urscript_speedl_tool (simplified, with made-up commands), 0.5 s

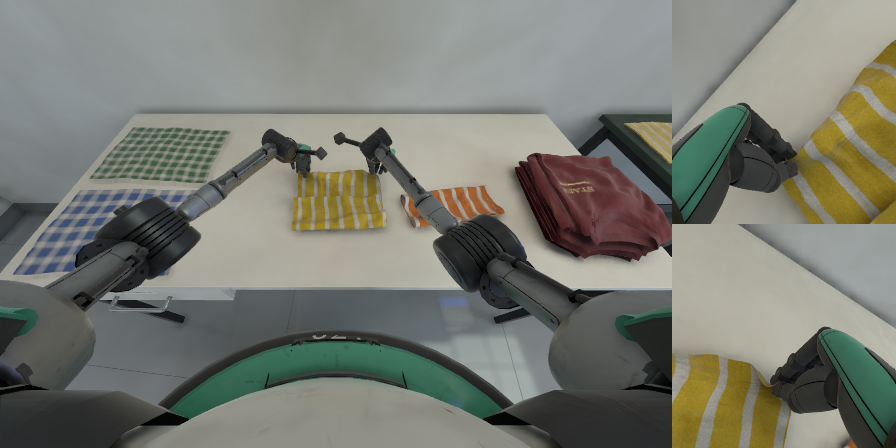R 125 540 567, 2 100 5, 38 -5 92, 0, tips 15 42 124, 21 49 125, 5 48 126, -12 47 121, -28 49 110. L -103 547 564, 0 100 3, -20 3 -98, 0, tips 15 -37 125, 21 -50 126, 3 -52 126, -12 -47 122, -28 -49 109. Base. Head 0 54. Camera 1368, 0 84 54, 100 0 0

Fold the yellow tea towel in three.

right: speedl(in_tool([-0.023, -0.053, -0.076, -0.15, 0.01, -0.21]), a=5)
right: rq_move(255)
right: set_thumb([0.000, 0.000, 0.000])
right: set_index([0.000, 0.000, 0.000])
right: set_middle([0.000, 0.000, 0.000])
right: set_ring([0.000, 0.000, 0.000])
right: set_little([0.000, 0.000, 0.000])
left: speedl(in_tool([0.013, 0.064, -0.084, 0.17, -0.01, -0.07]), a=5)
left: rq_move(255)
left: set_thumb([0.000, 0.000, 0.000])
left: set_index([0.000, 0.000, 0.000])
left: set_middle([0.000, 0.000, 0.000])
left: set_ring([0.000, 0.000, 0.000])
left: set_little([0.000, 0.000, 0.000])
set_base([0.000, 0.000, 0.000])
set_head([0.00, 0.00])
